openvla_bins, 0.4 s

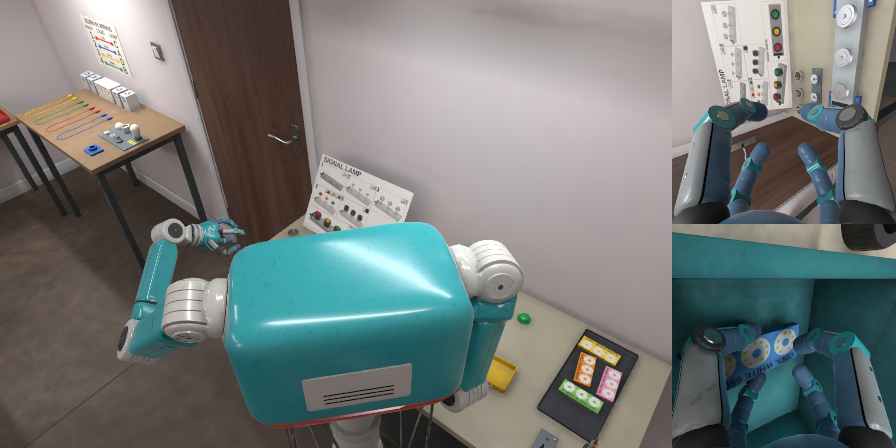R 203 323 1448, 36 42 83, 92 -33 -23, 42, tips 0 -35 123, 20 0 119, 0 20 119, -35 0 123. L -299 38 1406, 66 6 75, 19 95 -25, 44, tips 0 29 123, 29 0 123, 0 -29 123, -29 0 123. Base. Camera 1237, -7 -76 -65

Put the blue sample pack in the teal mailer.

129 136 135 128 128 128 85 128 119 130 130 128 128 128 130 128 114 127 132 128 128 128 128 128 128 89 128 128 128 128 128 128 128 128 128 128 128 128 128 128 128
